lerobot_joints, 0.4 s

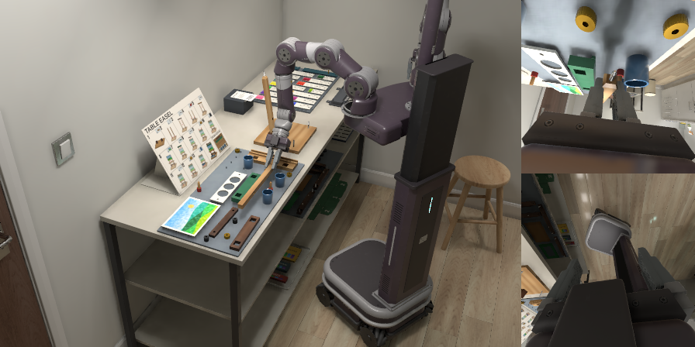R joints 47 5 30 120 0 34 7, 227 -364 1066, -11 12 -99, -81 -58 2, 94. L joints 25 57 27 101 90 -44 7, 257 451 880, -36 61 -71, -87 -50 1, 19. Torso joints 823. Base. Camera -1256 1584 2112, 68 -48 -56, -58 -81 0
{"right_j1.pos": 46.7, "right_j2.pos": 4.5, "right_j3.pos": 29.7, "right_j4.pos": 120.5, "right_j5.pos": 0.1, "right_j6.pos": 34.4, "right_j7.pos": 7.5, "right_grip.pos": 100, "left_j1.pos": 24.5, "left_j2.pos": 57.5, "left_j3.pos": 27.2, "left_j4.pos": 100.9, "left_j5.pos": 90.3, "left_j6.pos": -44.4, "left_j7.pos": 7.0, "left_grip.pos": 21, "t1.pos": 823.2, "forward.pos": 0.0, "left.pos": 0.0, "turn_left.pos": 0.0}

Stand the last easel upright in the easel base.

{"right_j1.pos": 46.8, "right_j2.pos": 4.5, "right_j3.pos": 29.7, "right_j4.pos": 120.5, "right_j5.pos": 0.1, "right_j6.pos": 34.4, "right_j7.pos": 7.5, "right_grip.pos": 100, "left_j1.pos": 13.3, "left_j2.pos": 48.6, "left_j3.pos": 22.3, "left_j4.pos": 109.0, "left_j5.pos": 107.3, "left_j6.pos": -44.9, "left_j7.pos": -1.2, "left_grip.pos": 0, "t1.pos": 823.3, "forward.pos": -0.1, "left.pos": 0.1, "turn_left.pos": 0.0}
